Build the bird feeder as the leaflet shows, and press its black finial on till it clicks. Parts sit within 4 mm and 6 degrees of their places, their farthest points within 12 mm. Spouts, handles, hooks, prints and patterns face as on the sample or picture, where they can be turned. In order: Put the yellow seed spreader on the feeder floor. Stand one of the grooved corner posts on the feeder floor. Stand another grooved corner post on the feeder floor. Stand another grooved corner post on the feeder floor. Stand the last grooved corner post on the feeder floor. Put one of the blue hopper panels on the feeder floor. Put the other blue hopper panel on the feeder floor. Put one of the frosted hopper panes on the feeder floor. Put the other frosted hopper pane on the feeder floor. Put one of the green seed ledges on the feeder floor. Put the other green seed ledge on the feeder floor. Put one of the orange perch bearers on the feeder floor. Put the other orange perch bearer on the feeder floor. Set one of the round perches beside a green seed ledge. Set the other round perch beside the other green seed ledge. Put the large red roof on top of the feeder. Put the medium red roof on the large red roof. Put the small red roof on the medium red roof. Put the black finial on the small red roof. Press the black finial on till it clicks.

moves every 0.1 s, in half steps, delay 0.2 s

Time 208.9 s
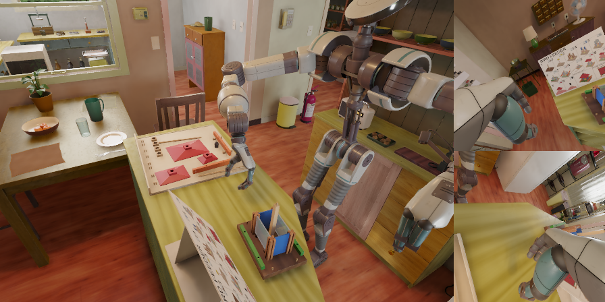C535 R510686473454588489570528434053t521521653i530593654m506597654e512611601 L602616338500600500577500563015t521467653i523417655m508446593e731581389

R467496541500518497500t500509500i500489500m499489500
R467496541500518497500t500509500i500495500m499489500e503490540
R466496542501520498500t500509500i500495500m500495500e503488537
R465496541501520498500t500504500i500497500m500495500e505490536
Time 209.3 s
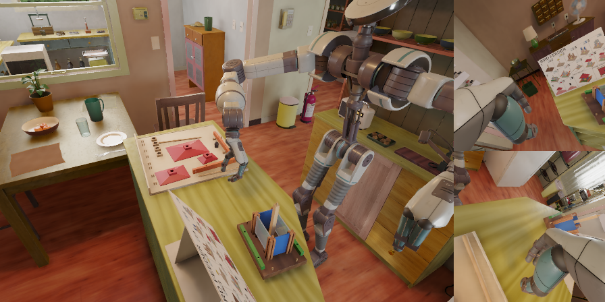C535 R504685481455589495562527426032t521531653i530582655m506585654e513610610 L602616338500600500577500563015t521467653i523417655m508446593e731581389

R467496541500518497500t500501500i501500500m501500500e505492536
R467494541500520497500t501504498i500497499m500497499
R467498541501520498500t500501500i500499500m500499500
R465496541500518500500t500503500
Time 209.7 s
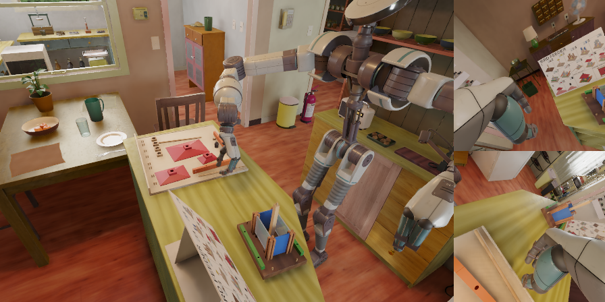C535 R497684490456590501550526418025t521536653i530580654m506581654e514608618 L602616338500600500577500563015t521467653i523417655m508446593e731581389

R467502541501518498500t500506499i500497499m500498500
R467508541501520498500t501512497i500492498m500496499
R473516533500516497500t500498500i500501500m500499500
R482526521498510499500
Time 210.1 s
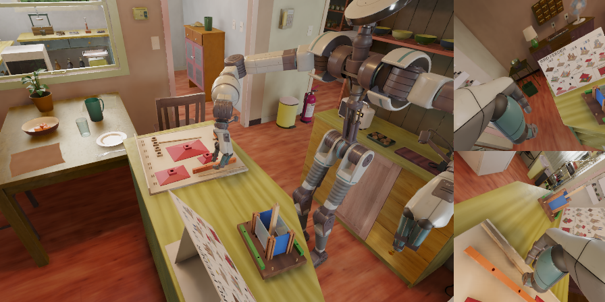C535 R489685501458590509537526411011t522544651i530574653m506578654e516608625 L602616338500600500577500563015t521467653i523417655m508446593e731581389

R490524510
R495512504502502501500
Rm500501500
hold
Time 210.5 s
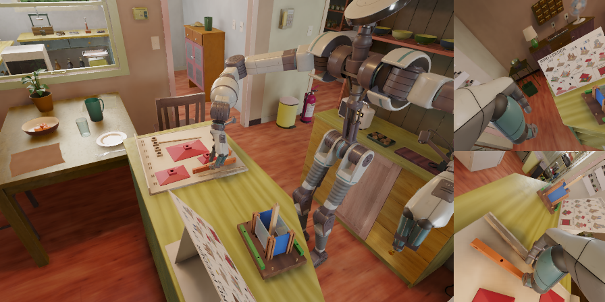C535 R487689503459590510534526409021t521537653i530579654m506579654e517610627 L602616338500600500577500563015t521467653i523417655m508446593e731581389

hold
hold
Rt500488501i500494500m500493501
Rt500483501i500491499m500489497
Rt500485500i500490498m500489496
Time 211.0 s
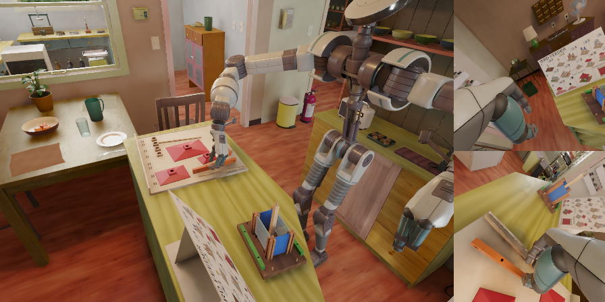C535 R487689503459590510534526410023t521535653i530578654m506578655e517610627 L602616338500600500577500563015t521467653i523417655m508446593e731581389

Ri500489497m501488494
Ri500489497m501491496
Ri500491497
hold
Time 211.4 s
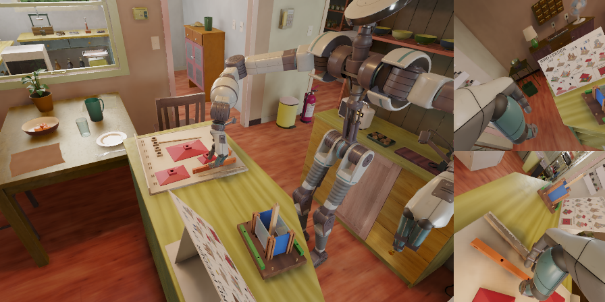C535 R487689503459590510534526410023t521520653i530564651m507563649e517610627 L602616338500600500577500563015t521467653i523417655m508446593e731581389

hold
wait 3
R500516500
R500530500
R502536501e502510497
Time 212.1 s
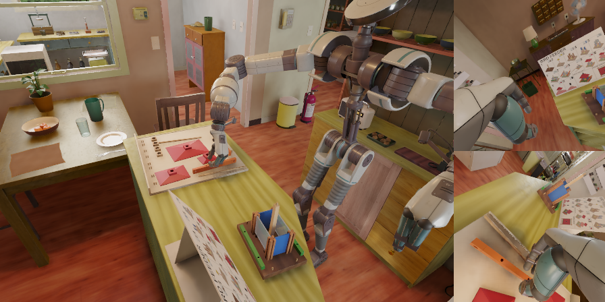C535 R487690503459590510534526409020t521520653i530559650m507561648e517610627 L602616338500600500577500563015t521467653i523417655m508446593e731581389

R500530500e501506498
R500518500
hold
hold
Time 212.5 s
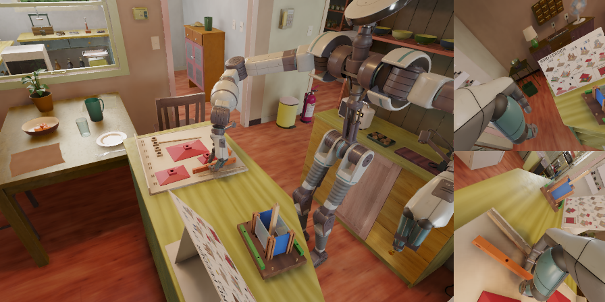C535 R487697503459590510534526410020t521520653i530559649m507561648e518612626 L602616338500600500577500563015t521467653i523417655m508446593e731581389

R499500502
Rt500513500i500498498m500498497
hold
Rt500512500m500498498
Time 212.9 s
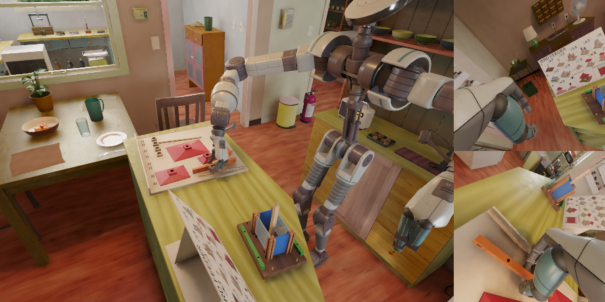C535 R487696503459590510534526410017t521522653i530559649m507560647e518612626 L602616338500600500577500563015t521467653i523417655m508446593e731581389

Rt500510500
Rt500512499i499497498
Rt500511500i499495498m500498500
Rt500511500i499493497m500496500
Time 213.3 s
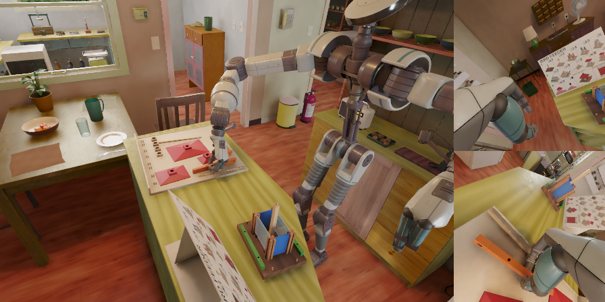C535 R487696503459590510534526410009t521530654i530559648m507559646e518612626 L602616338500600500577500563015t521467653i523417655m508446593e731581389

Ri500491496m500495498
Rt499510499i500490495m500494497
hold
hold
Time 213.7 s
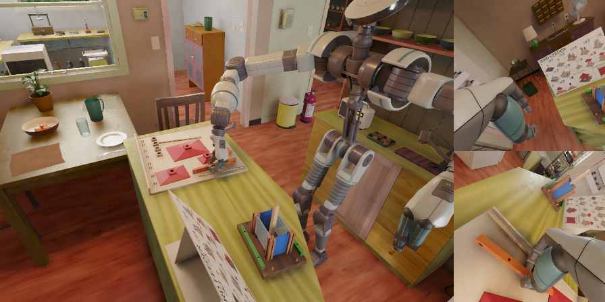C535 R487696503458590510534526410008t520530656i529558648m506559647e518612626 L602616338500600500577500563015t521467653i523417655m508446593e731581389

R498484499
R498462499
R501436496
R506418489
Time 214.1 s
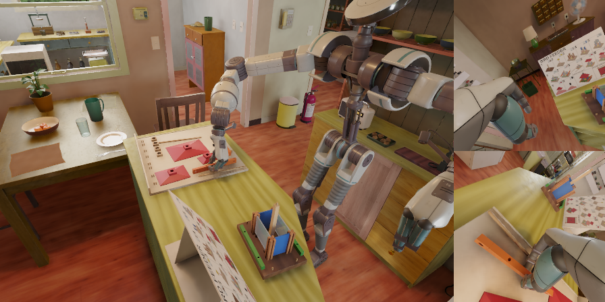C535 R487694503459590510534526410008t520530656i529558648m506558647e517611626 L602616338500600500577500563015t521467653i523417655m508446593e731581389

R512406477e488460489
R517402463e483458475
R526412442e481466456
R534428428500502500500e479476437
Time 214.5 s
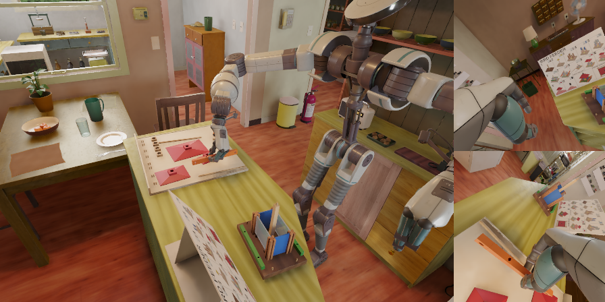C535 R489673498458590510534525409008t520530656i529558648m506558647e515603624 L602615338500600500577500563015t521467653i523417655m508446593e731581389

R539442414e478482422
R542456407500502500500e481486411
R546468402e484492404
R545470399500502500500e490492400
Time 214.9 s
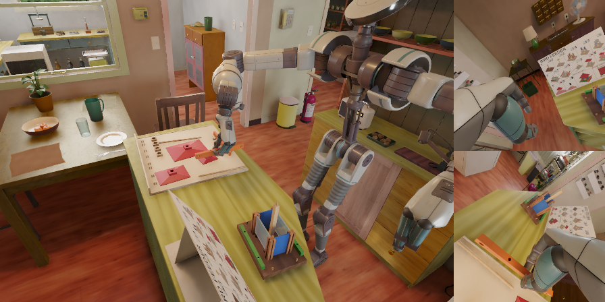C535 R496661483458590510533525409008t520530656i529558648m506558647e511599608 L602616338500600500577500563015t521467653i523417655m508446593e731581389

R548478401e494494398
R546476402499502502500e498490399
R546474402499502502500e502490400
R547476400500502500500e509490397
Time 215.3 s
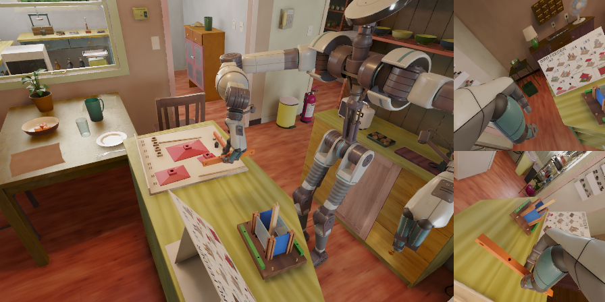C535 R507654458459590511531526409008t520530656i529558648m506558647e509597586 L602616338500600500577500563015t521467653i523417655m508446593e731581389

R547476400e514488398
R547474400497502500500e518486399
R546478402e522488399
R546476402499502502500e528486399
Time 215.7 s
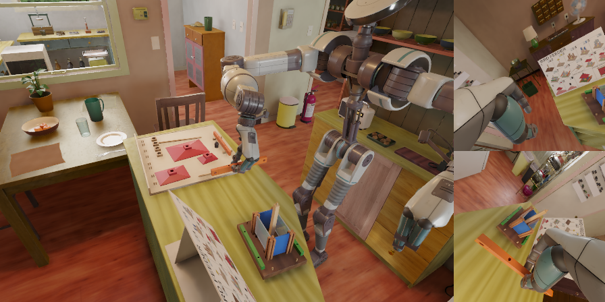C535 R517649436459590512530526408008t520530656i529558648m506558647e512594563 L602616338500600500577500563015t521467653i523417655m508446593e731581389

R546474402e532484399
R548476401499502502500e538484401
R547476400e546484402
R547476400e550484403
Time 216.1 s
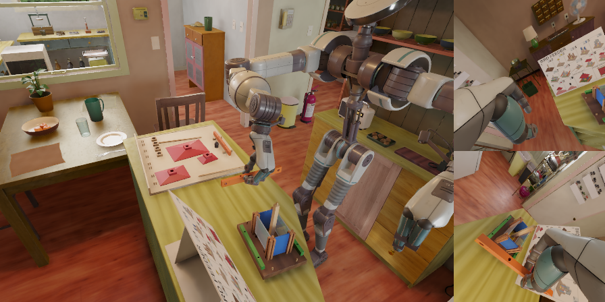C535 R526644415459590513528526408008t520530656i529558648m506558647e519591541 L602616338500600500577500563015t521467653i523417655m508446593e731581389

R546478402498502499500e556484405
R546484402e562488407
R547492400499502502500e569490407
R548512401e575502409
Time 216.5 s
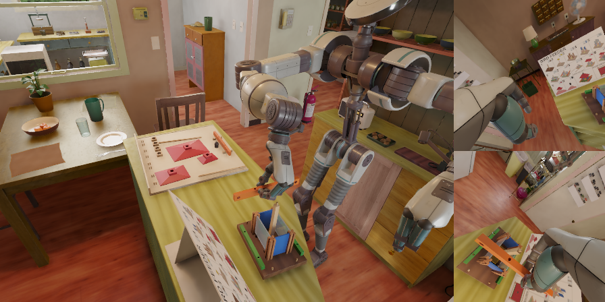C535 R536639393460591514527526407008t520530656i529558648m506558647e532587519 L602616338500600500577500563015t521467653i523417655m508446593e731581389

R542538409e576516417
R535558419496502502500e576526432
R526584442e563540449
R516600462e547550467
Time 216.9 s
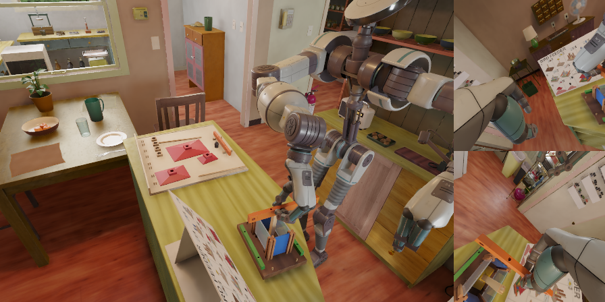C535 R545646373460590514525526407008t520530656i529558648m506558647e549590500 L602616337500600500577500563015t521467653i523417655m508446593e731581389

R507612480e532558481
R502614491e523560492
R498608499e518558499
R499598502e518552499
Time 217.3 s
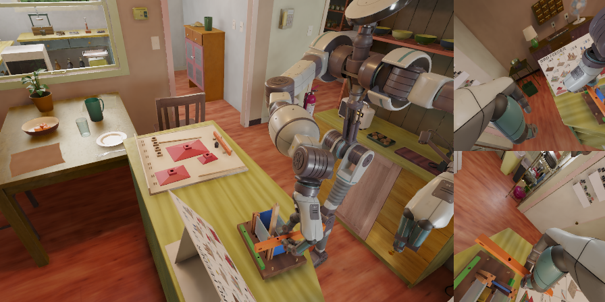C535 R548665367459590514525526407008t520530656i529558648m506558647e558601495 L602616338500600500577500563015t521467653i523417655m508446593e731581389

R499576502e516540499
R502550501e511526498
R502524501e506512499
R499508502500500500500e500504500
